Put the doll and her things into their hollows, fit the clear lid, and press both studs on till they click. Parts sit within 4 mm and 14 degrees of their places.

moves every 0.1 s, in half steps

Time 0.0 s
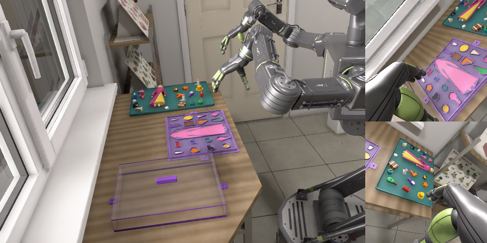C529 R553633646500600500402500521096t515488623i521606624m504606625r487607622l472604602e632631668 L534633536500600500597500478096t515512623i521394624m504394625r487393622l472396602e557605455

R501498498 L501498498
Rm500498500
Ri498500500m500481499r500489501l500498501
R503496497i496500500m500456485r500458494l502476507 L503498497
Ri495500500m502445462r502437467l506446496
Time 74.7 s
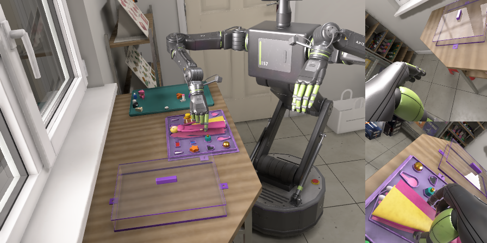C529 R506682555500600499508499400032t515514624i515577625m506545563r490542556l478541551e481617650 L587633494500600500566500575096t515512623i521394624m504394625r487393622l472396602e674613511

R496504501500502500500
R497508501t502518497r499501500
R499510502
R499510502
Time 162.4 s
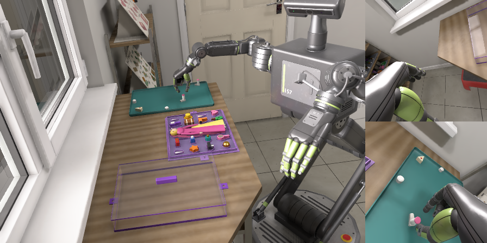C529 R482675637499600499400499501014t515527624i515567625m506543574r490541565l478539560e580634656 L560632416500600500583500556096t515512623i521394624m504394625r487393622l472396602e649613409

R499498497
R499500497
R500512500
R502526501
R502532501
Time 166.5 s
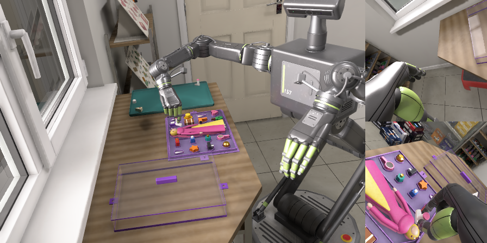C529 R477668548500600500543500410002t515536624i516560625m507545563r490543556l478542551e511617625 L560632416500600500583500556096t515512623i521394624m504394625r487393622l472396602e648613409

R496498410499440502500e436478388
R495496410497440501500e445488380
R498500411500442500500e454498373
R498508417500446500500e469500378
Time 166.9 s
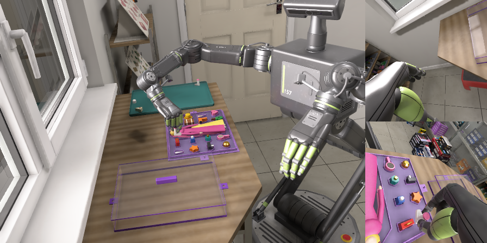C529 R476668528500600499578499437002t515536624i516560625m507545563r490543556l478542551e499614600 L560633415500600500583500556096t515512623i521394624m504394625r487393622l472396602e648613409

R498520432499454502500
R499534460499472502500
R501542485499488502500
R502536501
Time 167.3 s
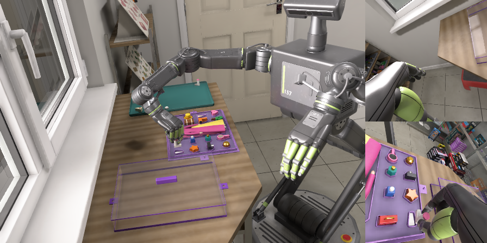C529 R475675518500600499590500457002t515536624i516560625m507545563r490543556l478542551e496617584 L560633415500600500583500556096t515512623i521394624m504394625r487393622l472396602e648614409

R501518503
R500506500
hold
hold
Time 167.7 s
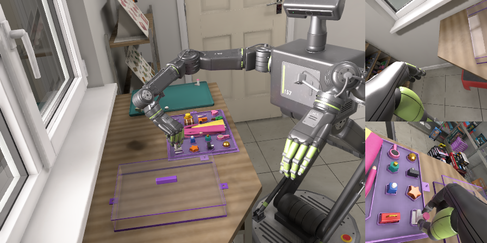C529 R475678517499600499590500457002t515536624i516560625m507545563r490543556l478542551e496619583 L560632415500600500583500556096t515512623i521394624m504394625r487393622l472396602e648614409

R501498503
hold
hold
R503498503
R504498506
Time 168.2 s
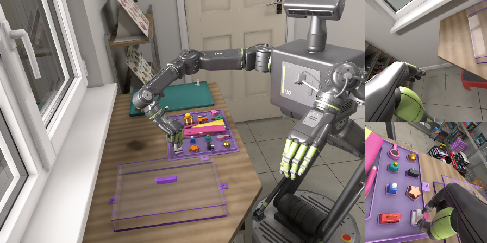C529 R475678518499600499590500457002t515536624i516560625m507545563r490543556l478542551e496619584 L560633415500600500583500556096t515512623i521394624m504394625r487393622l472396602e648614409

hold
hold
hold
R499500502501500498500
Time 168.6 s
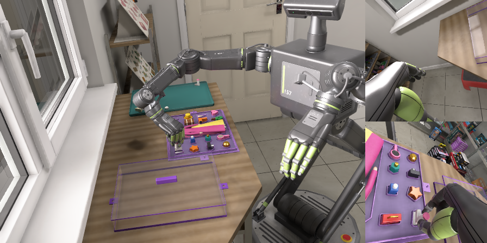C529 R475678518499600499590500457002t515536624i516560625m507545563r490543556l478542551e496619584 L560633415500600500583500556096t515512623i521394624m504394625r487393622l472396602e648614409

R499504502
R501510503
R501512503
R501510503
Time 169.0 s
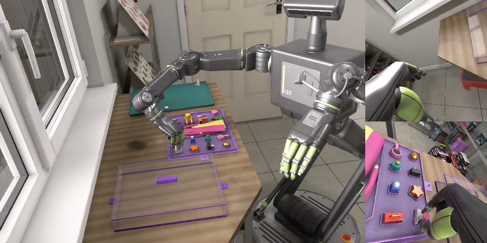C529 R475681518500600499590499457002t515536624i516560625m507545563r490543556l478542551e495620584 L560633415500600500583500556096t515512623i521394624m504394625r487393622l472396602e648614409

R502508501t500507498i501492498
Rt500502499i500497499
Rt500499500i500501500
Rt500497500i500503500
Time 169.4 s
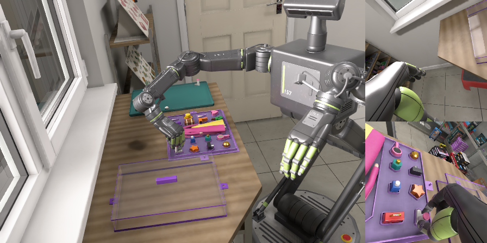C529 R475682518500600499590500457004t515534624i516561625m507545563r490543556l478542551e495621584 L560633415500600500583500556096t515512623i521394624m504394625r487393622l472396602e648614409

Rt500496500i500505500
hold
Rt500496500m500500502r500498502l500499501
Rt500497500m500498507r500498506l501498505
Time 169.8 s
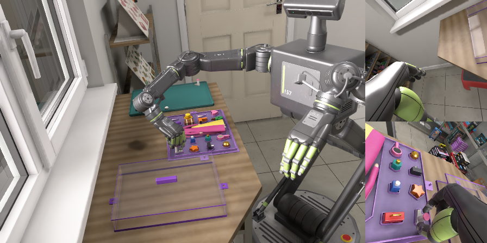C529 R475682518500600499590500457011t515530624i516565625m507545564r490541557l478541551e495621584 L560633415500600500583500556096t515512623i521394624m504394625r487393622l472396602e648614409

R499496502m499499508r500500505l500499504
R499484502t500498500i499501500m499500505r500500503l500499503
R501470503m500501504r500500502l501498503
R504454512500508500500m500500502r500500502l501498503e503476522
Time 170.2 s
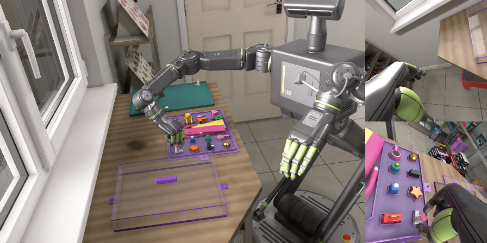C529 R475678519500600499590500456013t515528624i515567625m506544571r490541562l479539557e496620584 L560633415500600500583500556096t515512623i521394624m504394625r487393622l472396602e648614409

R506446527500520500500m500500502r500500502e507472549
R509460554500538500500m500500502r500500502l500500502e515478587
R513484574500552500500r500500502e528490617
R514496583500558500500m500500502r500500502e540500625
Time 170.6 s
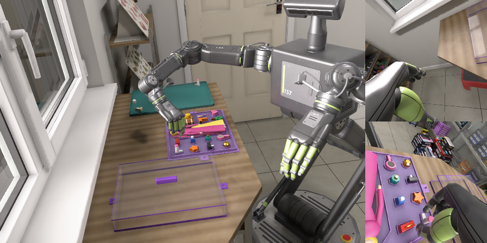C529 R477671531500600500572500431013t515527624i515567625m507544573r490541565l479538559e499615602 L560633415500600500583500556096t515512623i521394624m504394625r487393622l472396602e649613409

R515498581498558499500l500501501e549506618
R515498581498560499500r500499501
R515498581500560500500
R515498581500560500500
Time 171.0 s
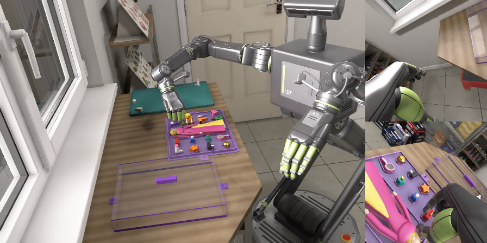C529 R480671549499600499535499406013t515527624i515567625m506543574r490540566l479539560e512617627 L560632415500600500583500556096t515512623i521394624m504394625r487393622l472396602e648613409

R515498581500560500500
R515498581501558498500
R515498581501560498500
R514498578500560500500
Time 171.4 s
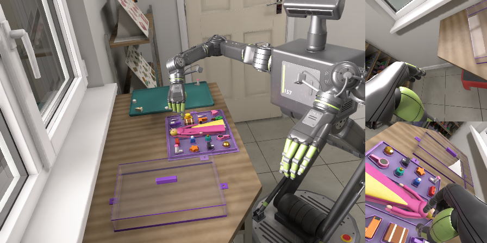C529 R483671566500600499490499400013t515527624i515567625m506543574r490540566l479539560e531624644 L560632416500600500583500556096t515512623i521394624m504394625r487393622l472396602e648613409

R516498579502558501500e595532551
R515498581503558499500e595534543
R514498578501558498500e592530533
R513498580500560500500e589524524
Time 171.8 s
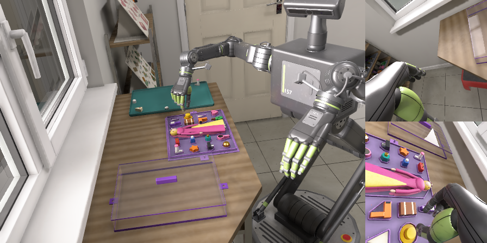C529 R487671584499600499448499415013t515527624i515567625m506543574r490540566l479539560e552631653 L560632416500600500583500556096t515512623i521394624m504394625r487393622l472396602e648613409

R513500580500560500500
R514500578500558500500
R512498578501558498500e575508508
R512498578501558498500e567512501
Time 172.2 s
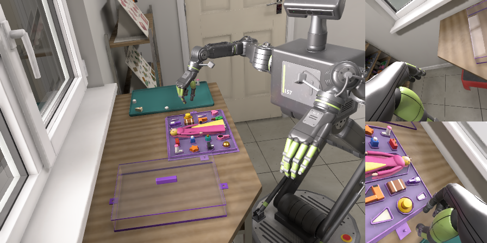C529 R490671602500600498416499445013t515527624i515567625m506543574r490540566l479539560e571634656 L560632416500600500583500556096t515512623i521394624m504394625r487393622l472396602e648613409

R514498578503560499500
R514500578502560501500
R514500578500560500500e552502496
R511498580500558500500e542504495
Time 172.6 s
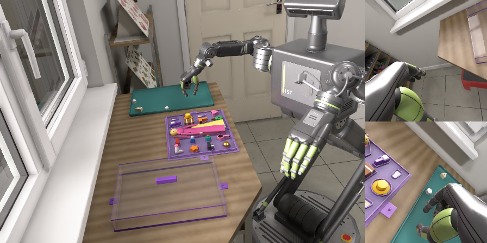C529 R493671619499600498401499488013t515527624i515567625m506543574r490540566l479539560e584635656 L560633416500600500583500556096t515512623i521394624m504394625r487393622l472396602e648613409

R511498580501560498500e534506494
R512498578503560499500e529506495
R512500578503560499500
R511500580500560500500
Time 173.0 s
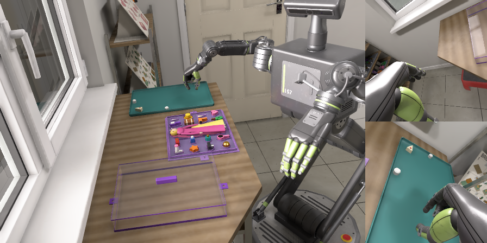C529 R496671639499600498407500538013t515527624i515567625m506543574r490540566l479539560e591636654 L560632416500600500583500556096t515512623i521394624m504394625r487393622l472396602e648613409

R511500580500560500500
R514500578503558499500e500500500
R512498578503558499500e497504501
R512498578500560500500
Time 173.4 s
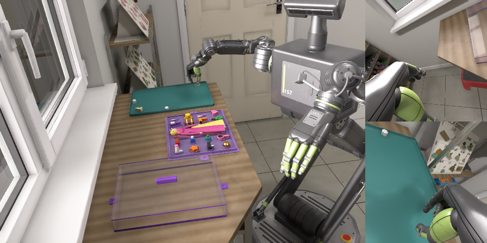C529 R499671655499600499429500570013t515527624i515567625m506543574r490540566l479539560e591636654 L560632416500600500583500556096t515512623i521394624m504394625r487393622l472396602e648613409

R512498578500560500500
R512500578501558498500
R512498578503558499500
R511498573503556499500e469500504
